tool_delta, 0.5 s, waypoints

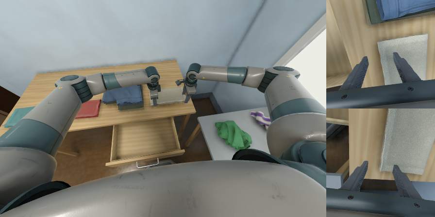R 165 649 511, -1 99 10, -13 -10 99, 66. L -63 647 482, -1 100 10, -13 -10 99, 66. Base. Head -9 57. Camera 1524, 0 84 54, 100 0 0

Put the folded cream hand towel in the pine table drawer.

R499522524499500500500 L500519526499500500500 B500500500
